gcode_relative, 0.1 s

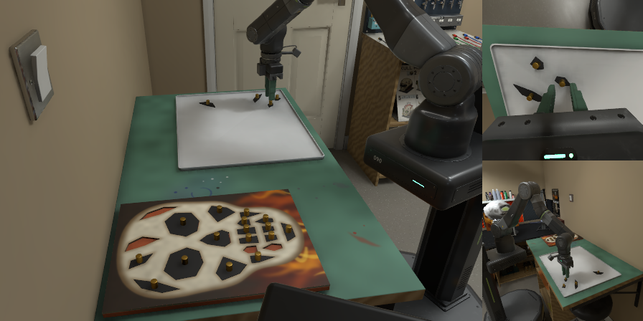R 179 -576 44, 0 0 -100, 22 97 0, 27. Base. Camera 911 547 571, -41 -75 -51, -88 48 0

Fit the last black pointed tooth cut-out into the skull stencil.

G91 G1 X0.2 Y-0.7 Z-5.6
